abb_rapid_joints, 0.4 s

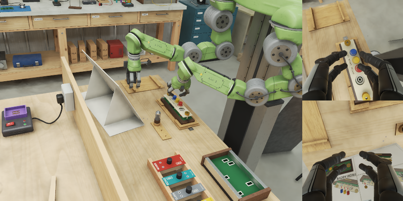R joints 12 -21 89 43 122 146 28, 479 -284 127, 0 0 -100, 14 99 0, 33, tips 18 -24 146, 18 24 147, -18 24 147, -18 -24 147. L joints -41 -46 94 58 68 -113 63, 286 -151 123, -18 -52 -83, -94 34 0, 29, tips 18 23 147, 18 -22 147, -18 -21 147, -18 21 146. Torso joints 748. Base. Camera 955 866 837, -39 -75 -54, -91 41 8
T_ROB_R: MoveAbsJ [12.2,-20.6,89.4,42.7,121.8,145.5,27.7], vmax, fine, tool0;
T_ROB_R: g_MoveTo 32.8;
T_ROB_R: Set_thumb [18.4,-24.5,146.5];
T_ROB_R: Set_index [18.4,24.3,146.5];
T_ROB_R: Set_middle [-18.4,24.0,146.8];
T_ROB_R: Set_ring [-18.4,-24.2,147.0];
T_ROB_L: MoveAbsJ [-40.9,-45.7,93.7,58.3,67.9,-112.6,63.0], vmax, fine, tool0;
T_ROB_L: g_MoveTo 28.5;
T_ROB_L: Set_thumb [18.0,22.7,146.6];
T_ROB_L: Set_index [18.4,-21.9,146.8];
T_ROB_L: Set_middle [-18.4,-20.9,146.6];
T_ROB_L: Set_ring [-18.4,21.5,146.3];
Set_torso [748.4];
Set_base [0.0,0.0,0.0];

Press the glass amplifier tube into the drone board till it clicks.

T_ROB_R: MoveAbsJ [12.2,-20.8,89.5,42.9,121.8,145.5,27.7], vmax, fine, tool0;
T_ROB_R: g_MoveTo 32.7;
T_ROB_R: Set_thumb [18.4,-24.8,146.3];
T_ROB_R: Set_index [18.4,24.2,147.3];
T_ROB_R: Set_middle [-18.4,23.8,146.9];
T_ROB_R: Set_ring [-18.4,-23.4,147.1];
T_ROB_L: MoveAbsJ [-37.2,-19.0,89.5,37.0,64.7,-138.1,47.2], vmax, fine, tool0;
T_ROB_L: g_MoveTo 31.3;
T_ROB_L: Set_thumb [18.0,23.8,146.5];
T_ROB_L: Set_index [18.4,-23.4,146.8];
T_ROB_L: Set_middle [-18.4,-23.0,146.6];
T_ROB_L: Set_ring [-18.4,23.6,146.3];
Set_base [0.0,0.1,0.0];
